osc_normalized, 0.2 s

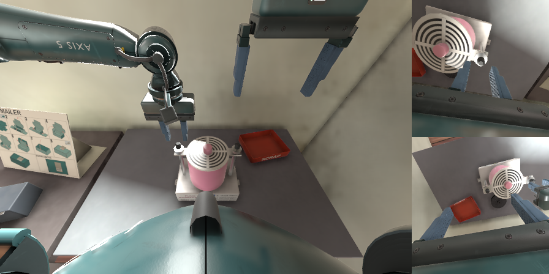R 333 -115 449, 0 0 -100, 0 100 0, 110. L 380 82 284, 0 0 -100, 0 100 0, 37. Base. Head 0 46. Camera 110 0 558, 70 0 -72, 0 -100 0

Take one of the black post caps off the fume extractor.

[0.000, 0.000, 0.000, 0.000, 0.000, 0.000, -1.00, 0.000, 0.005, -0.040, 0.000, 0.000, 0.000, 0.33, 0.000, 0.000, 0.000, 0.000, 0.000]
